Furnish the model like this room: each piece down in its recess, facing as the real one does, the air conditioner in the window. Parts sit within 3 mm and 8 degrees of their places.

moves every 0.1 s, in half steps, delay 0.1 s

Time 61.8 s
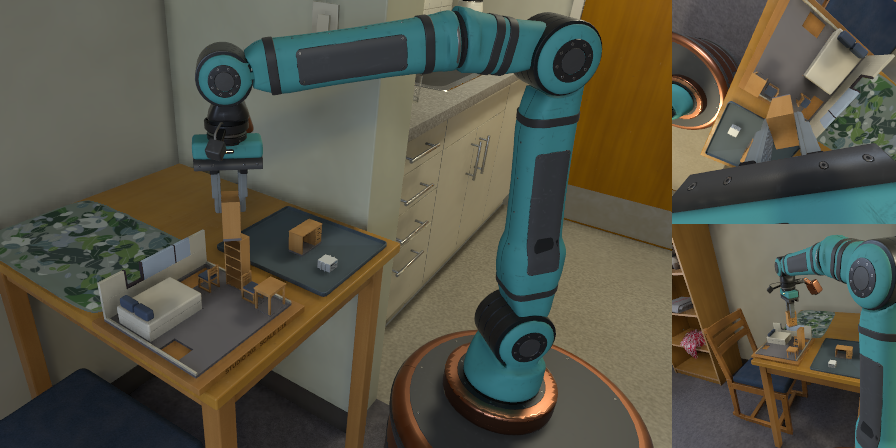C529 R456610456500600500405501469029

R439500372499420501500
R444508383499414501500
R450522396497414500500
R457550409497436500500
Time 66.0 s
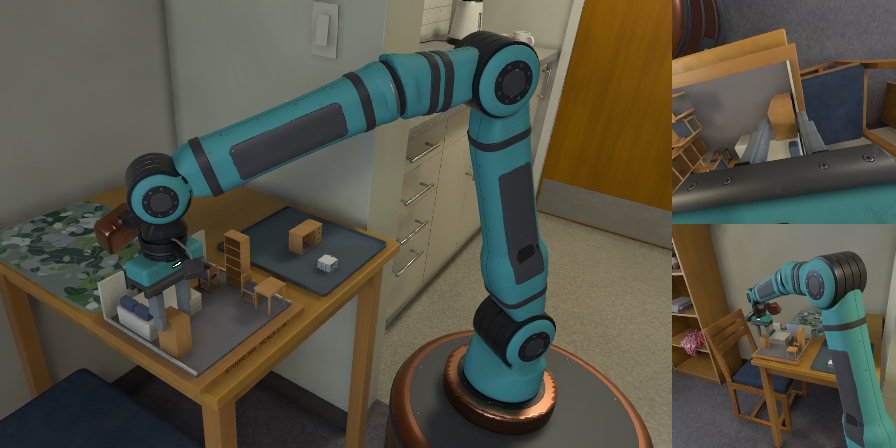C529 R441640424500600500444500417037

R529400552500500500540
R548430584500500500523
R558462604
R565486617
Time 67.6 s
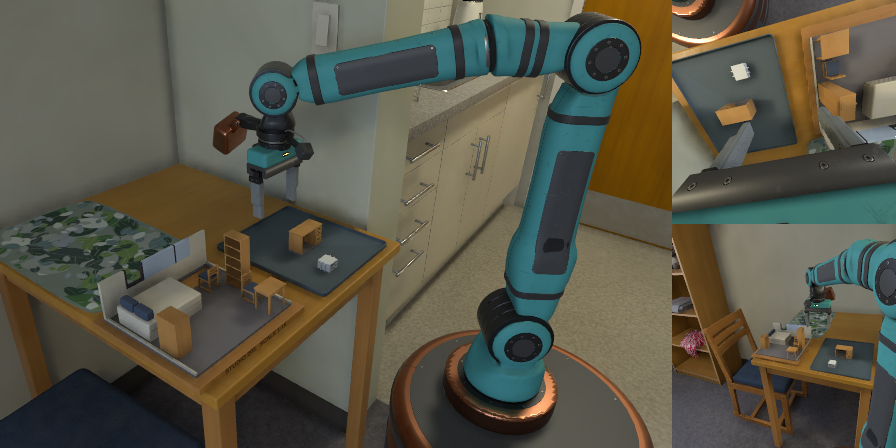C529 R478622495500600499444499417090

R562532611
R551560594
R538582571
R524588543
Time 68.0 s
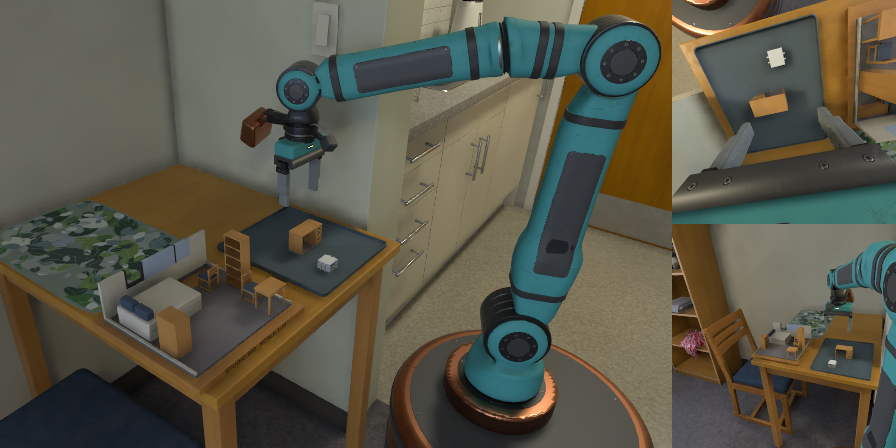C529 R487627511500600499444499417090

R512582522
R505562509
R504542502
R503522500
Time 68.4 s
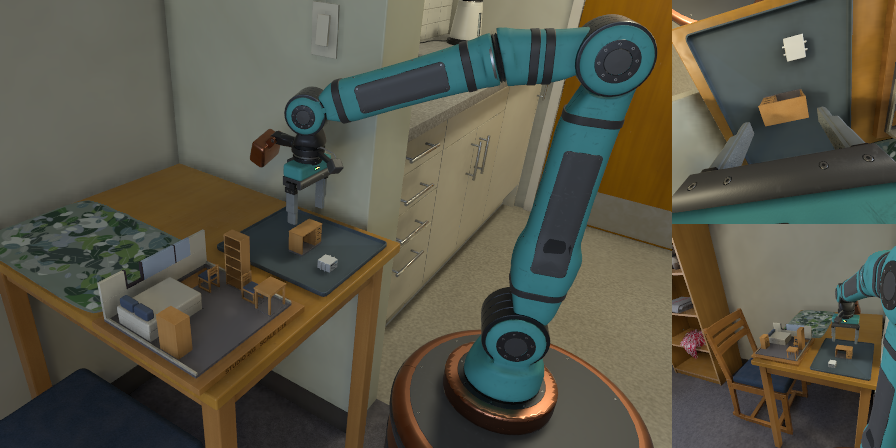C529 R490641517500600500444500417090

hold
hold
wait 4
R500508497
R499520499
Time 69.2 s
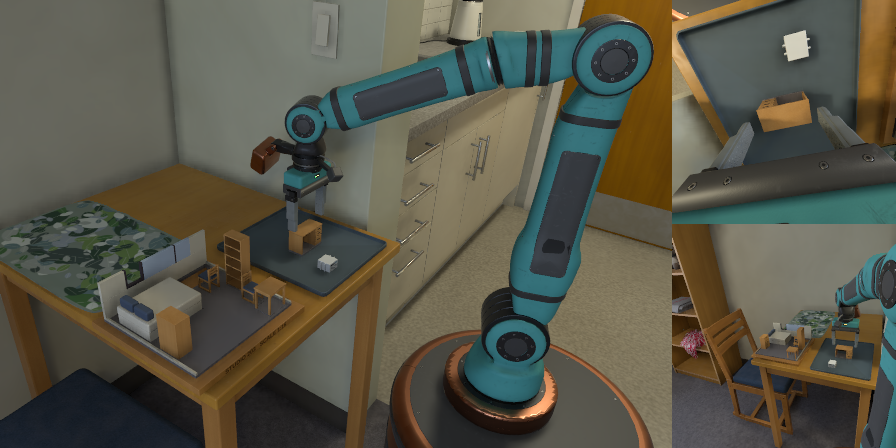C529 R490644517500600500444500417090

R499532499
R499536499
R501532499
R501524499
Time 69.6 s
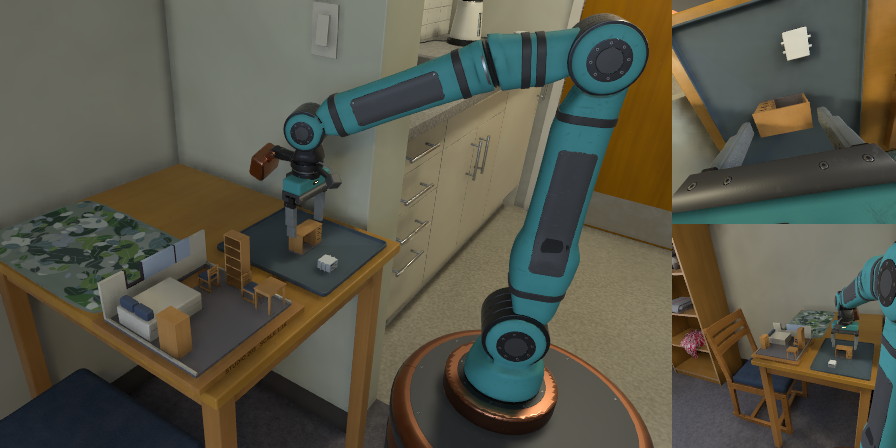C529 R490649517500600500444500417090

R503512500
hold
R503500500
R501498499500500500460
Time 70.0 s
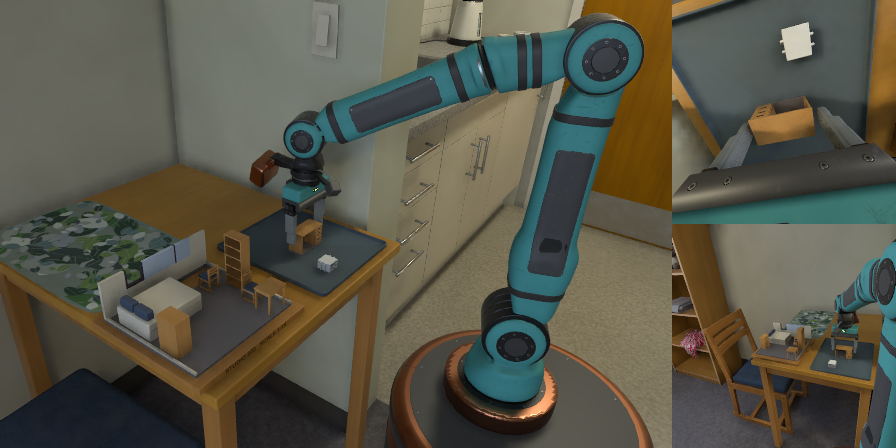C529 R490652517500600500444500417090

R501498499500500500460
R501498499500500500460
R503498500500500500460
R501498501500500500490
R501498501500500500490
R501498501500500500490
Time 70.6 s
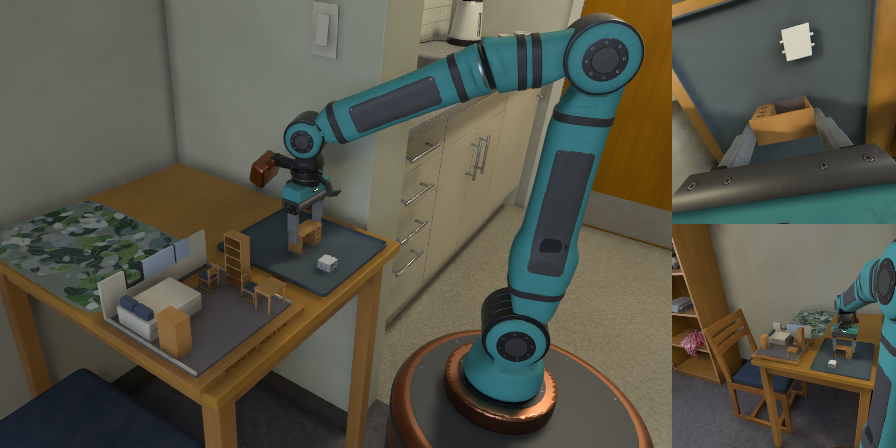C529 R490652517500600500444500417074

hold
hold
R501498499
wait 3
R503480500
R501460499
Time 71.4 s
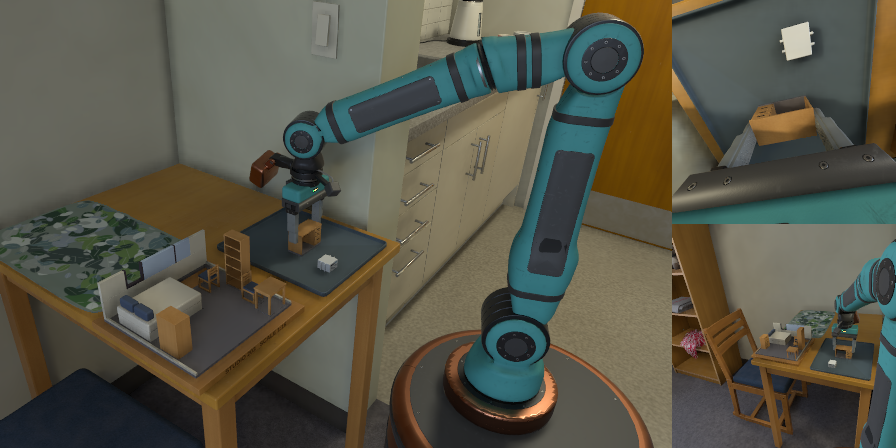C529 R489652517500600500444500417074

R495426494
R484406485
R460398469
R437408449
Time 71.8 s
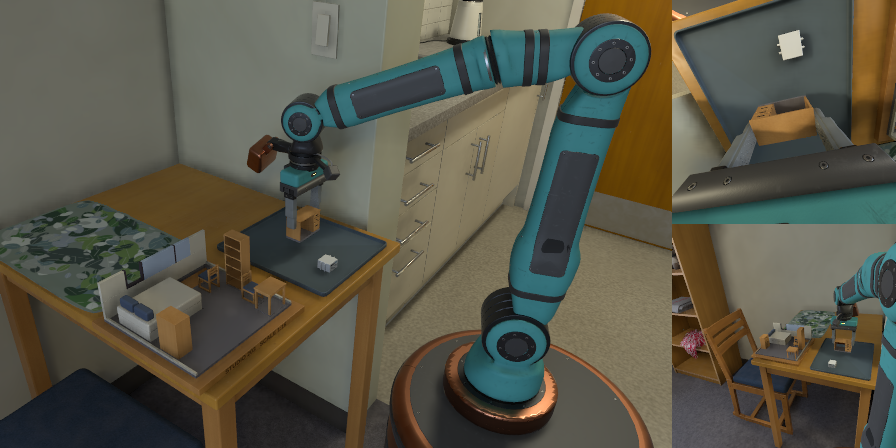C529 R488640515500600500444500417074

R413436433
R401464423
R394486418
R393496417
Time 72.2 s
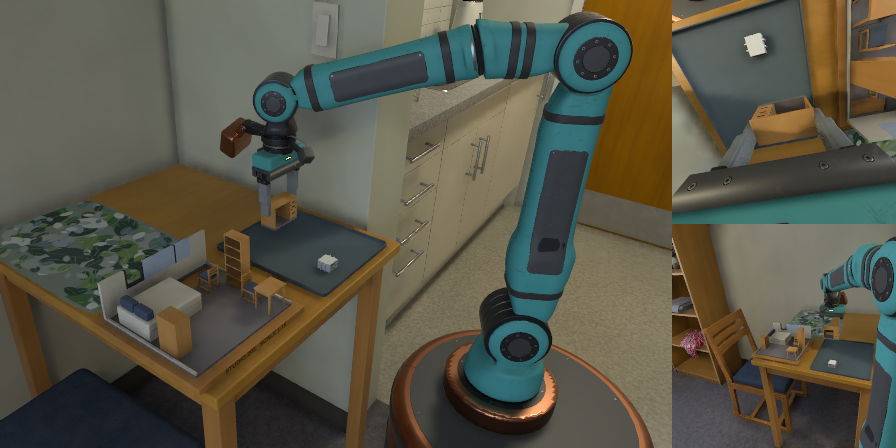C529 R474630505501600500444501417074

R392500415
R392502415
R392502415
R396506419
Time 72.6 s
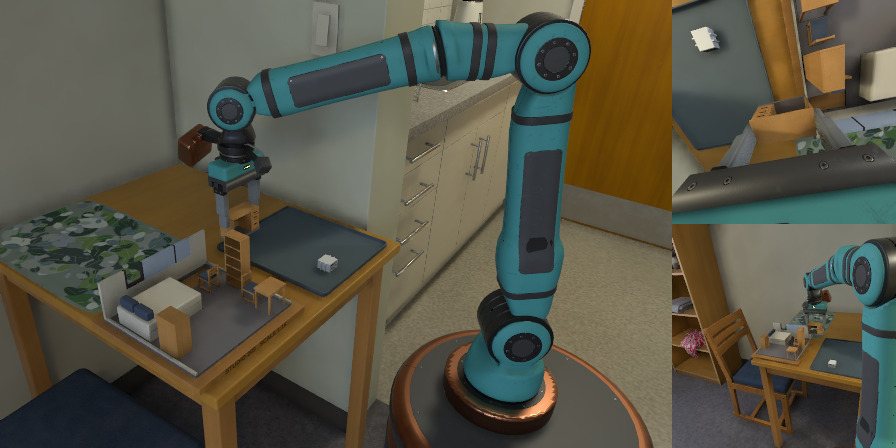C529 R453630488501600500444501417074

R408524427
R426548440499502501500
R453566461
R478570482
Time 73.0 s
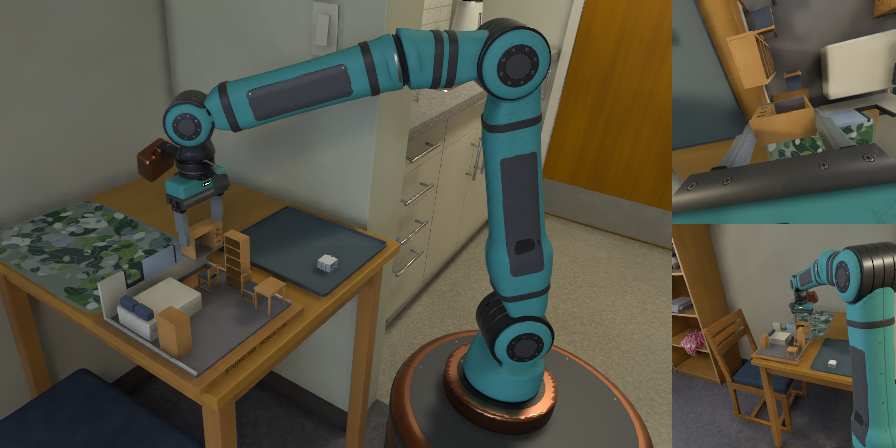C529 R440636478501600500444501417074

R496556496
R503540500
R503520500
hold
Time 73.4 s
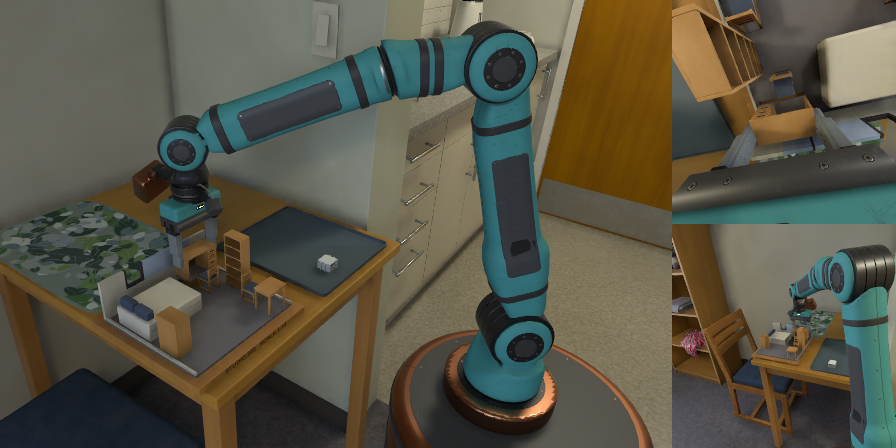C529 R438646477500600500443500418074

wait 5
R503498500
R503500500
R503504500
R503506500
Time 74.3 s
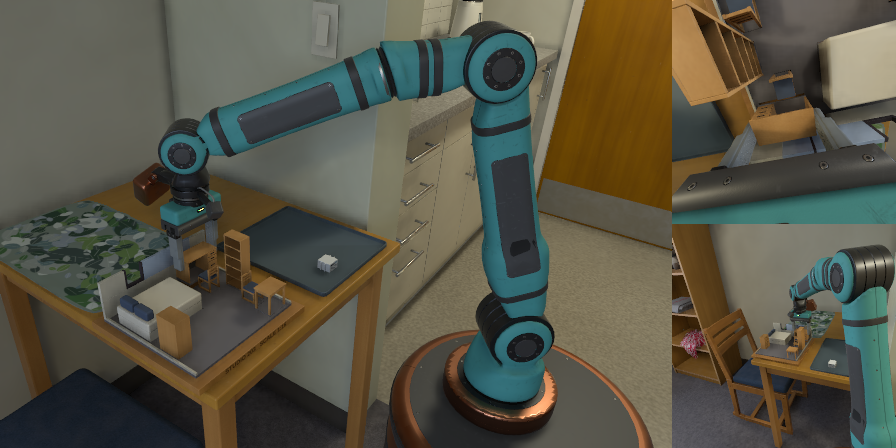C529 R438647477500600500443500418074

R503508500
R503510500
R503510500
R503508500
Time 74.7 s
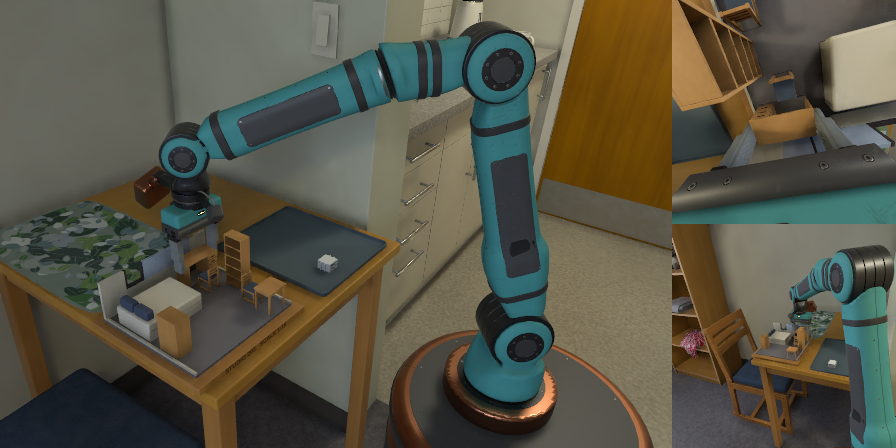C529 R438648477500600500443500418074

hold
hold
hold
R503498500501500501510
R503498500501500501509
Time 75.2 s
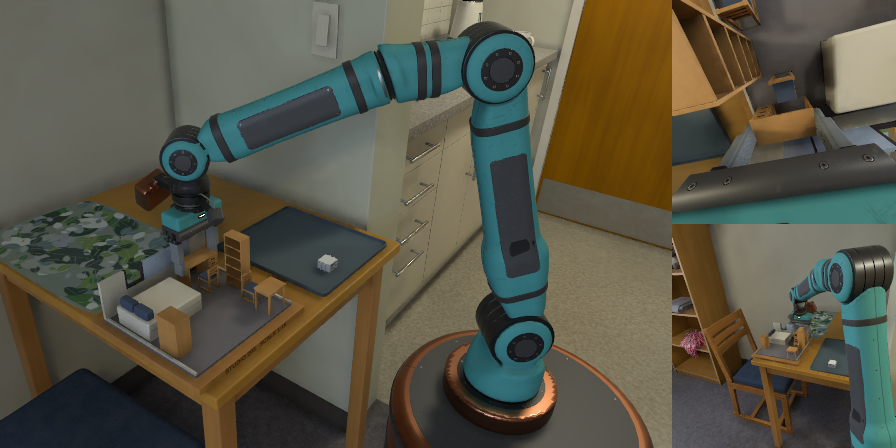C529 R438649477500600500443500418074

hold
hold
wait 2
R501480499
R501458499
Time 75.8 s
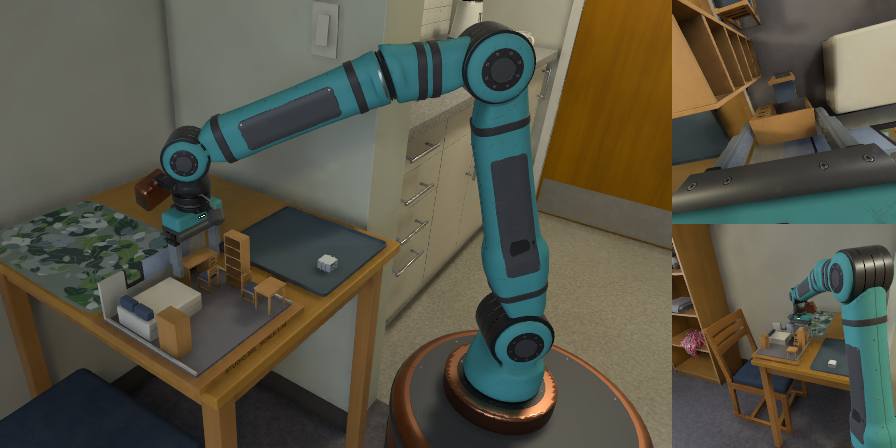C529 R438650477500600500443500418083

R503424500
R504398502
R518380505
R534378510500504500462
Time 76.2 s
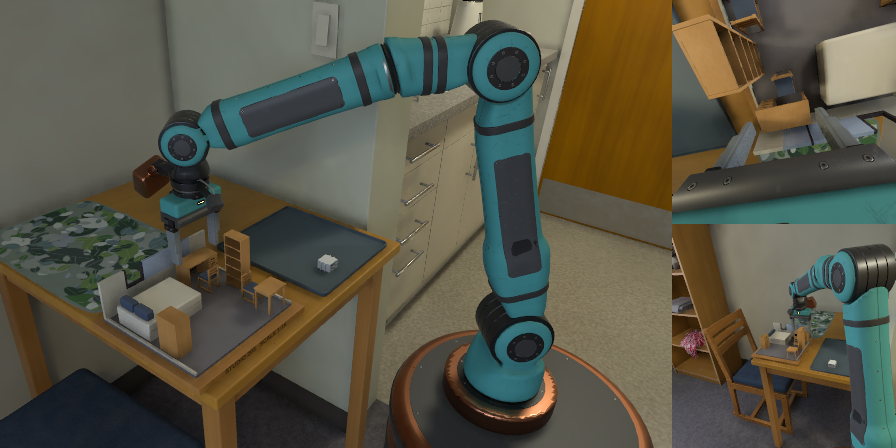C529 R438640477500600500443500418083

R555402515500522500500
R571434521500546500500
R588474528499570499500
R602500531499584499500
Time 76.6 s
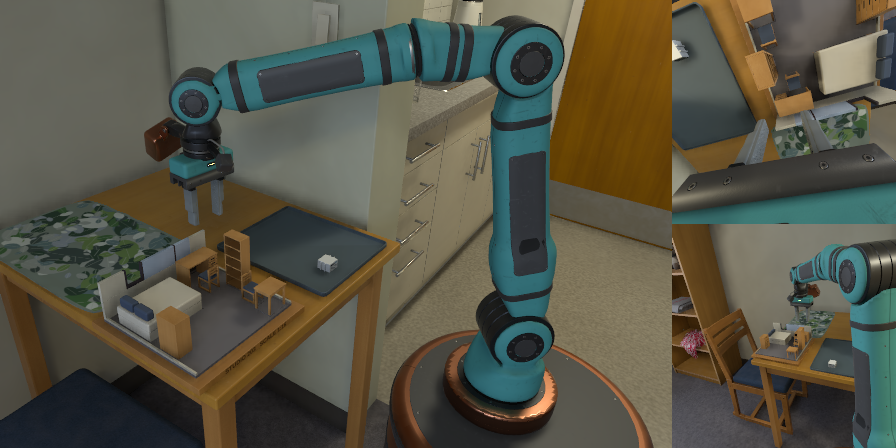C529 R445623479500600500435500424045

R613518534500588500500
R622528535500588500500
R629534536500588500500
R630536538500588500500
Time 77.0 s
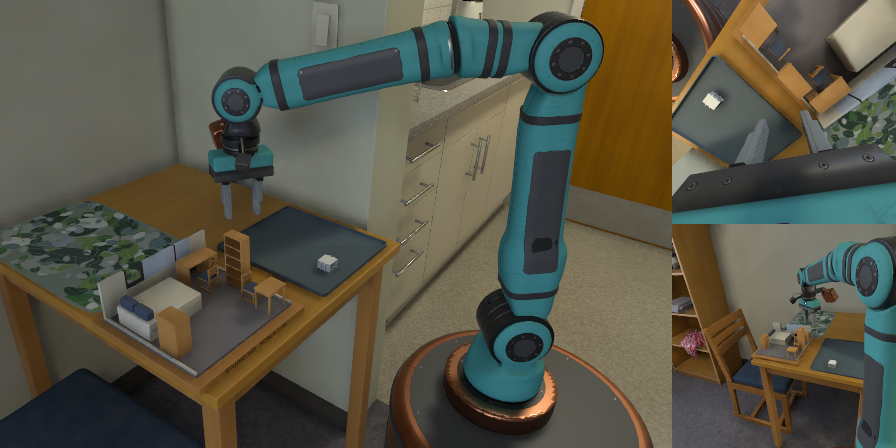C529 R463625485500600500407500464045

R627536538501588499500
R620536536501590499500
R602536531501592499500
R587538526500588500500
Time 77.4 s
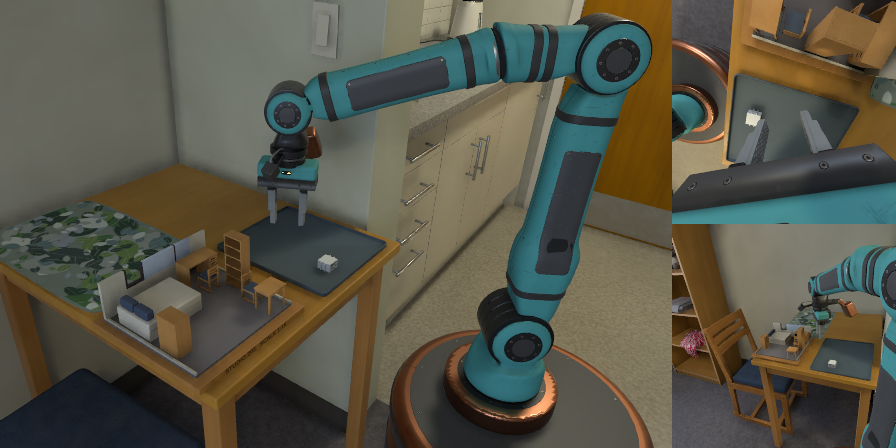C529 R484631491499600500401499515045

R576552523500564500500
R571566521499538499500
R557574515
R539570510
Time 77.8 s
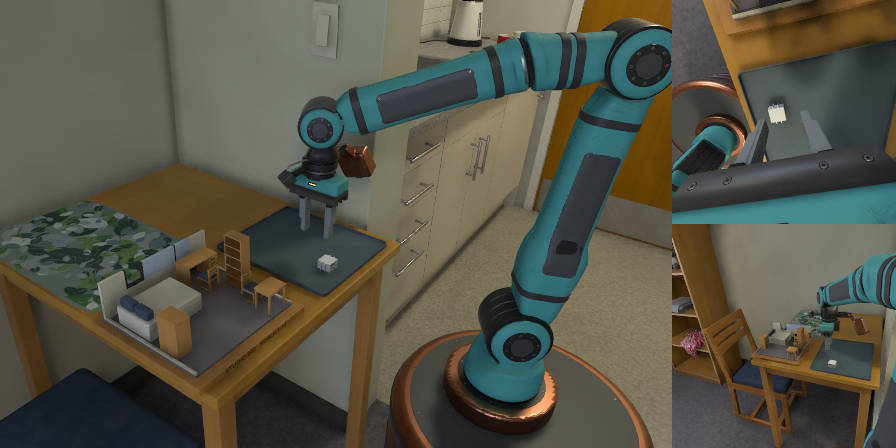C529 R499642496499600499417500555045

R521556505
R511540503
R506522500
hold
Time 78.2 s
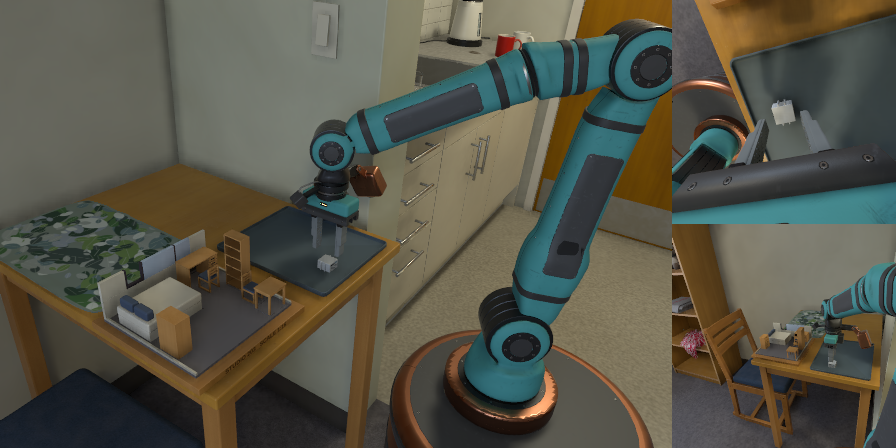C529 R503651497500600499417500556045

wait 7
R501498499
hold
hold
R500508500
R500520500
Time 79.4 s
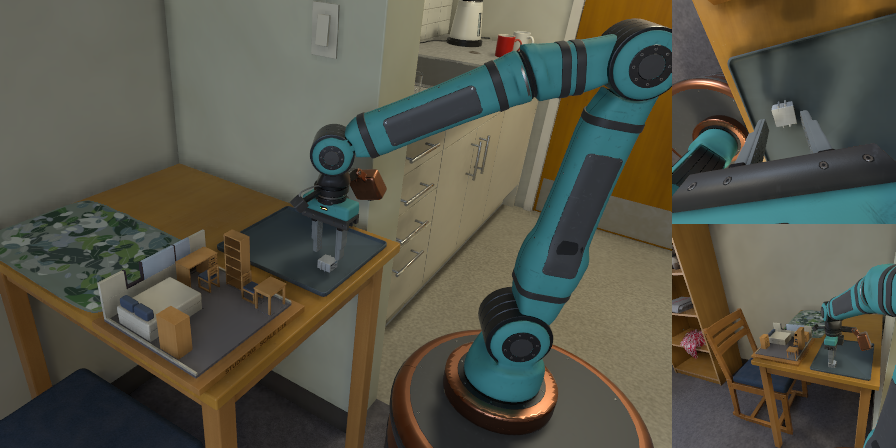C529 R503652497500600499417500556045

R500530500
R503534500
R503528500
R501522499
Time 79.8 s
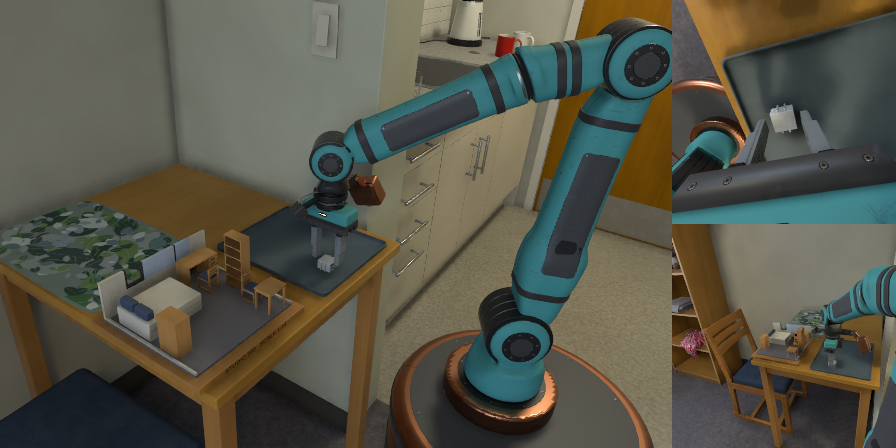C529 R503656497500600499417500556045

hold
hold
hold
R503498500501500501460
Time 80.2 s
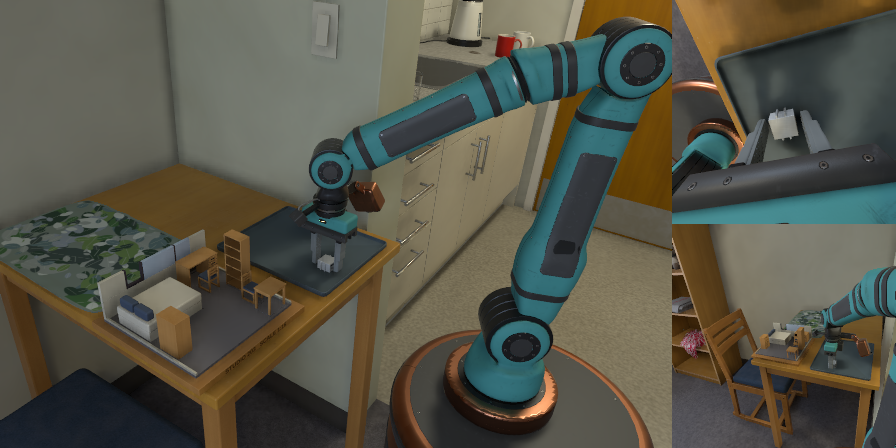C529 R503659497500600499417500556045

R503498500501500501460
R503498500500500500460
R503498500500500500490
R500498500500500500490
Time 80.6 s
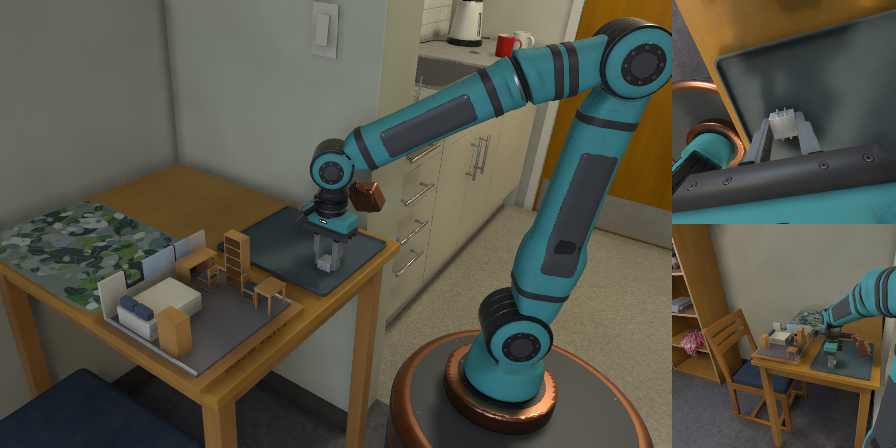C529 R503659497500600500417500556031

R500498500500500500490
hold
hold
hold
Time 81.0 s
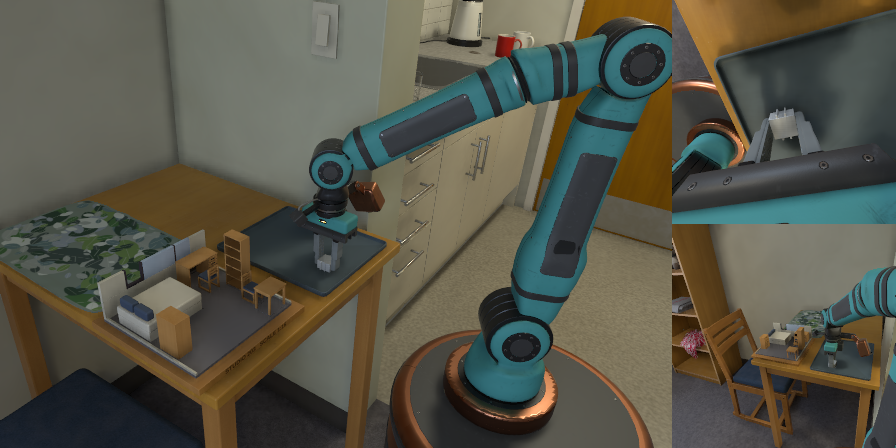C529 R502659497500600500417500556031

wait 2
R503480500
R501456499
R499420499
R492394494
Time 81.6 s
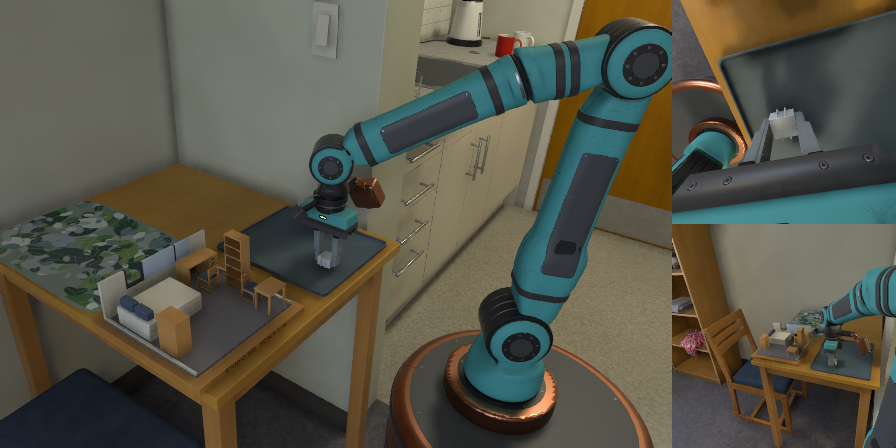C529 R502654497500600500417500556031

R474378486
R453376475
R422394463
R401418452
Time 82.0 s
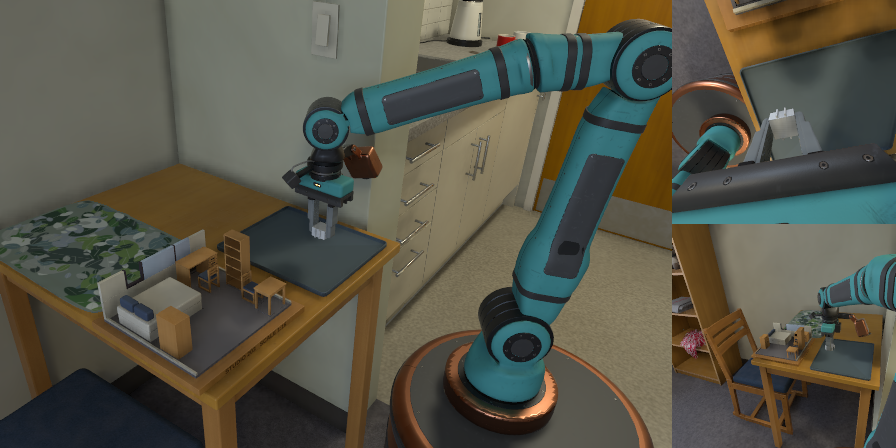C529 R498636494500600500417500556031

R383442444500500500500
R376458440
R372466438
R372468438
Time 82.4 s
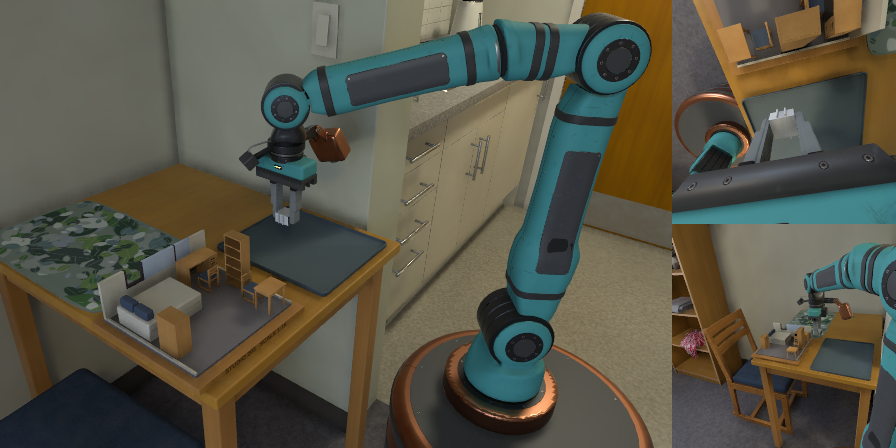C529 R476625484501600500417500556031

R372468438
R372468438
R374468440
R374470440
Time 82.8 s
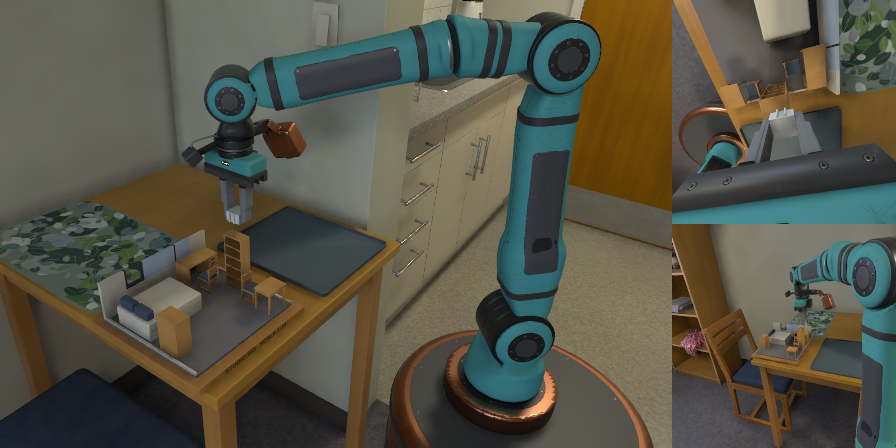C529 R454620474501600500417500556031

R375468441
R375470438
R374480440
R376496440
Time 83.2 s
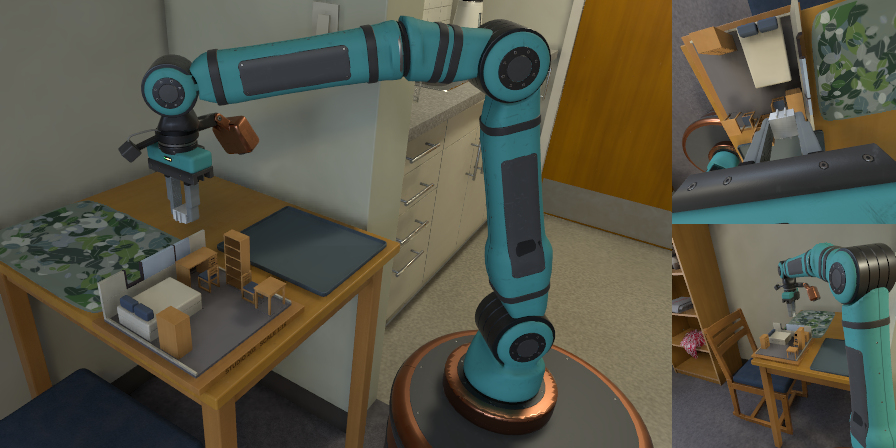C529 R435616465501600500417500556031

R392530448
R415562458499502501500
R446582474
R474582486
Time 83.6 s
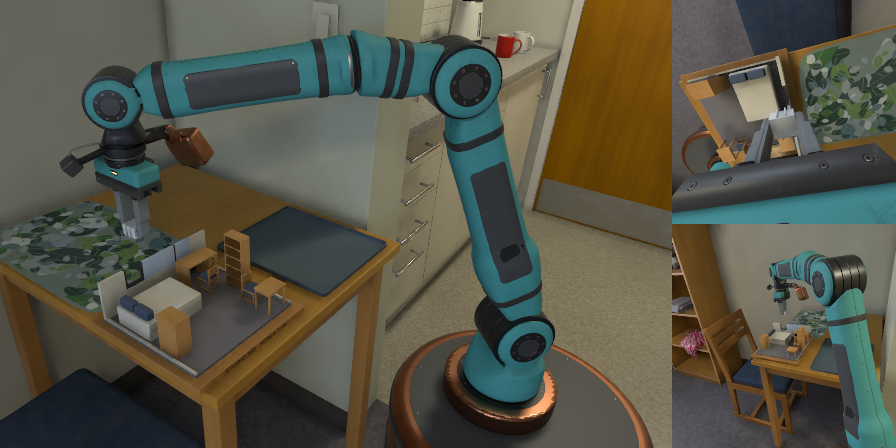C529 R416624456501600500417500556031

R492564494
R501544499
R501522499
R503508500
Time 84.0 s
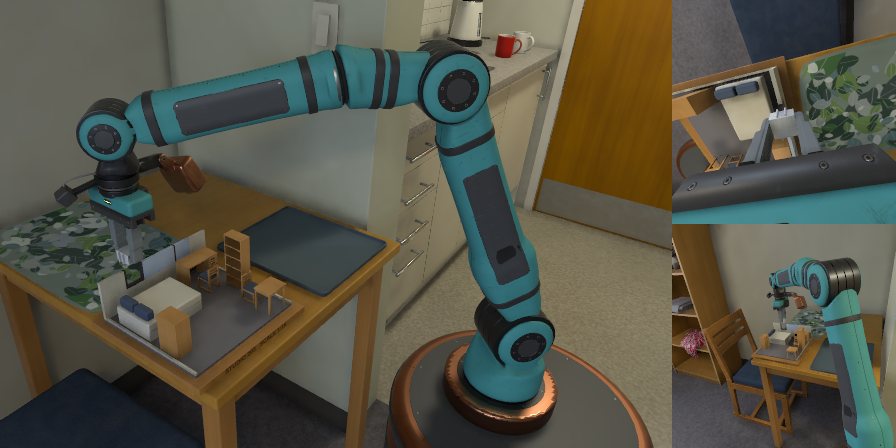C529 R414633455500600500418500557031

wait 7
R503496500
hold
hold
R504498499
R504500499
R504506499
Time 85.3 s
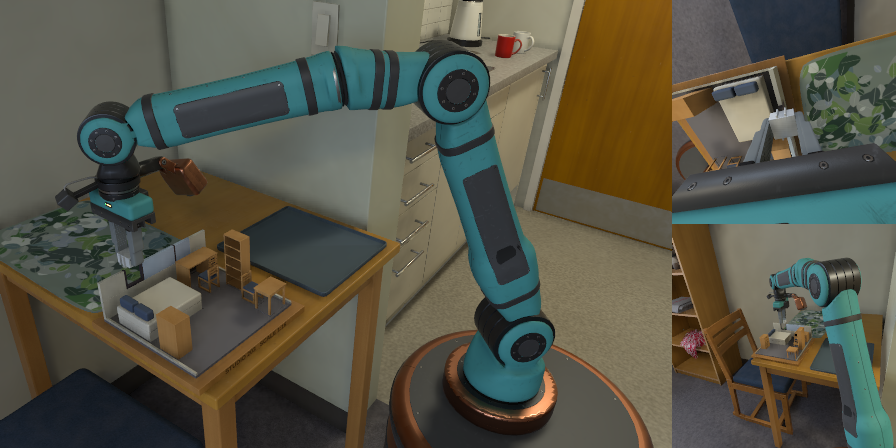C529 R414634455500600500418500557031

R503510500
R503512500
R503514500
R503518500
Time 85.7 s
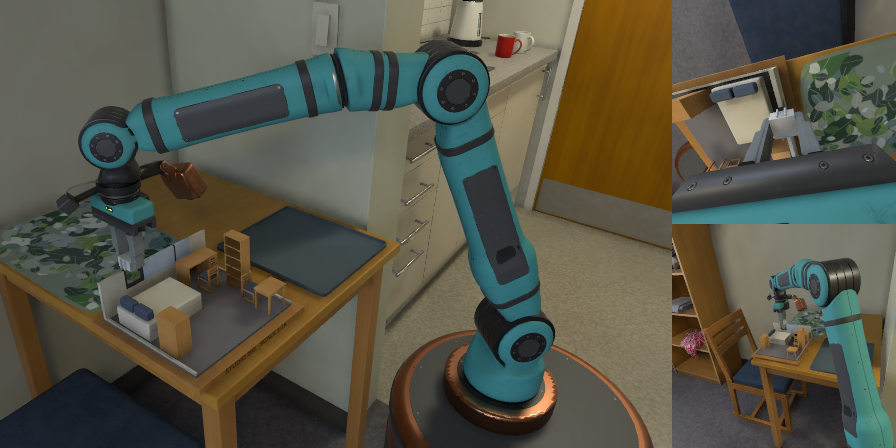C529 R415636455500600500418500557031

R503524500
R503528500
R503530500
R503528500
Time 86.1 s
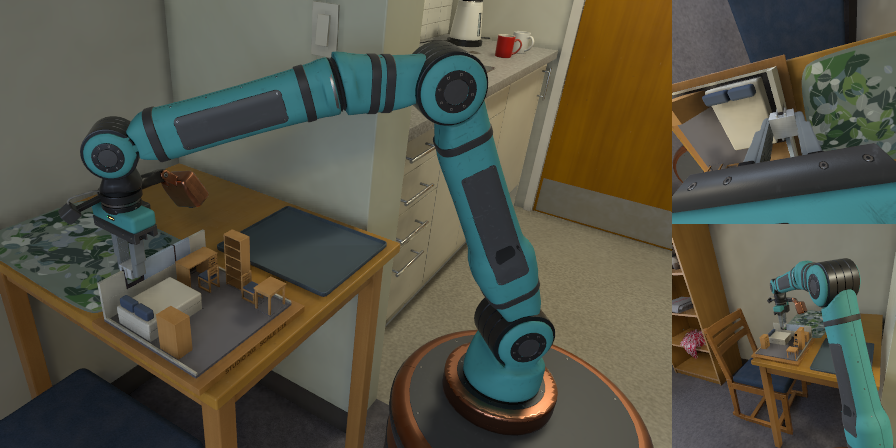C529 R415640455500600500418500557031

R503524500
R503514500
hold
hold
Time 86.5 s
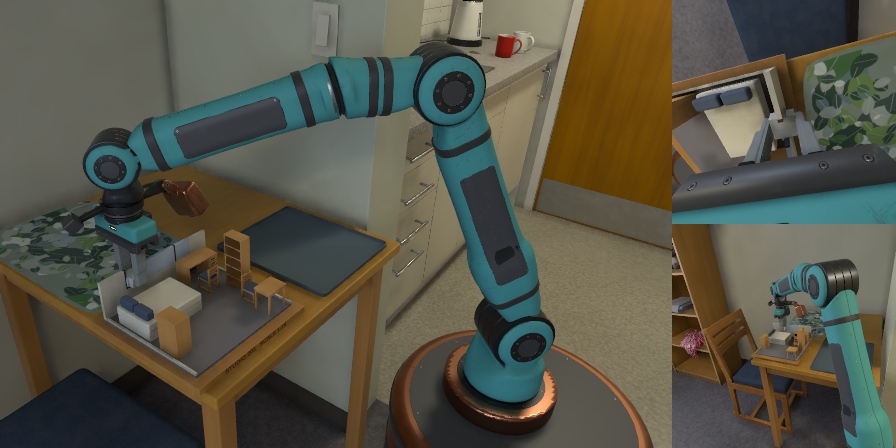C529 R415644455500600500418500557031

R503498500500500500510
R503498500500500500509
hold
hold
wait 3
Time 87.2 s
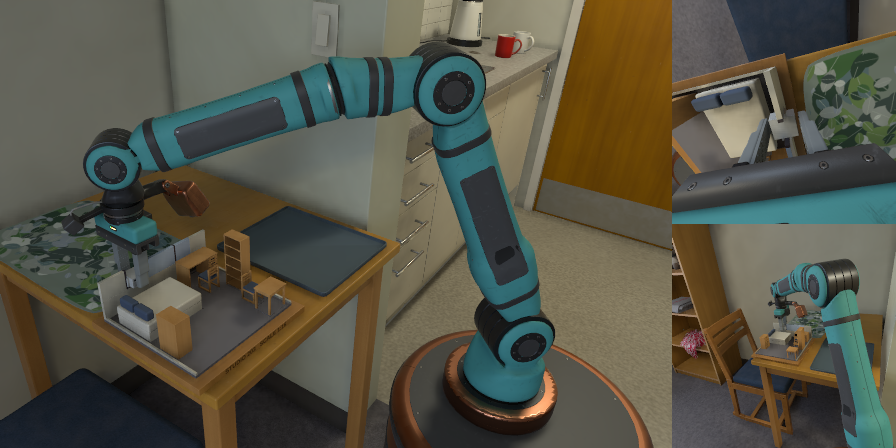C529 R415645455500600500418500557040

hold
R501478499
R501456499501500501540
R501420499501500501540
R503394500500500500540
R503374500500500500539
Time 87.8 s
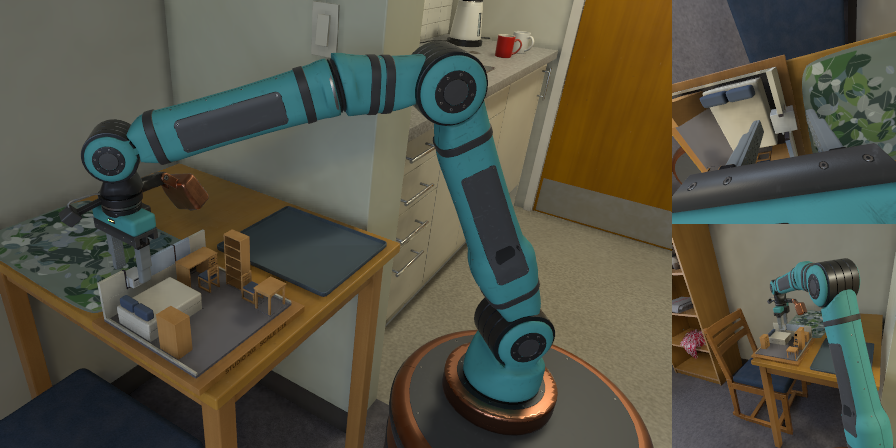C529 R415639455500600500418500557071

R504372502
R503384500
R503404500
R501430499
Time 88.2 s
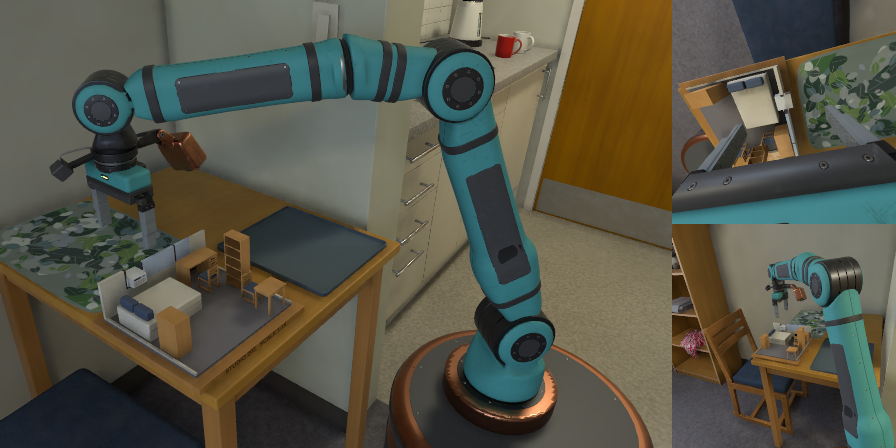C529 R415619455500600500418500557110

R503452500
R503472500
hold
hold
